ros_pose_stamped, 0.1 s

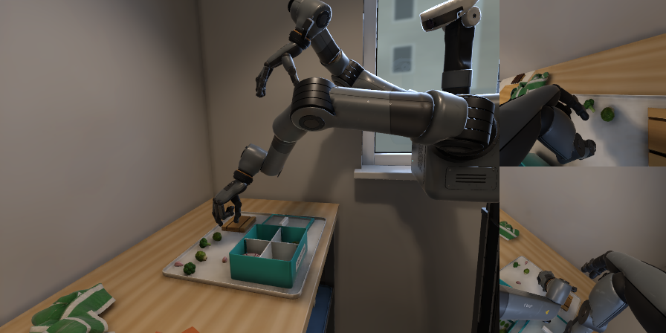R 504 51 477, 0 0 -100, 100 0 0, 96, tips 17 -13 122, 29 106 123, 6 107 125, -18 107 121. L 675 101 81, -4 -4 -100, -73 -69 6, 19, tips 16 -22 123, 26 -71 125, 6 -44 75, -13 -40 67. Base. Camera 271 928 427, 35 -92 -19, -94 -35 -6
right_pose: {position: {x: 0.5039, y: 0.0509, z: 0.4766}, orientation: {x: 0.707, y: 0.707, z: 0.000, w: 0.000}}
right_gripper: {position: 0.0960}
right_thumb: {thumb_x: 0.0168, thumb_y: -0.0127, thumb_z: 0.1219}
right_index: {index_x: 0.0291, index_y: 0.1060, index_z: 0.1235}
right_middle: {middle_x: 0.0056, middle_y: 0.1070, middle_z: 0.1246}
right_ring: {ring_x: -0.0180, ring_y: 0.1068, ring_z: 0.1211}
left_pose: {position: {x: 0.6752, y: 0.1010, z: 0.0805}, orientation: {x: 0.918, y: -0.395, z: -0.008, w: 0.028}}
left_gripper: {position: 0.0193}
left_thumb: {thumb_x: 0.0162, thumb_y: -0.0215, thumb_z: 0.1235}
left_index: {index_x: 0.0257, index_y: -0.0710, index_z: 0.1251}
left_middle: {middle_x: 0.0056, middle_y: -0.0436, middle_z: 0.0749}
left_ring: {ring_x: -0.0131, ring_y: -0.0403, ring_z: 0.0665}
base: {forward: 0.0000, left: 0.0000, turn_left: 0.000}

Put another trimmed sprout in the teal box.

right_pose: {position: {x: 0.5036, y: 0.0510, z: 0.4772}, orientation: {x: 0.707, y: 0.707, z: 0.000, w: 0.000}}
left_pose: {position: {x: 0.7049, y: 0.0962, z: 0.0663}, orientation: {x: 0.902, y: -0.431, z: 0.003, w: 0.005}}
left_gripper: {position: 0.0199}
left_thumb: {thumb_x: 0.0163, thumb_y: -0.0214, thumb_z: 0.1235}
left_index: {index_x: 0.0258, index_y: -0.0709, index_z: 0.1251}
left_middle: {middle_x: 0.0056, middle_y: -0.0436, middle_z: 0.0742}
left_ring: {ring_x: -0.0133, ring_y: -0.0401, ring_z: 0.0660}
base: {forward: -0.0001, left: 0.0000, turn_left: 0.000}
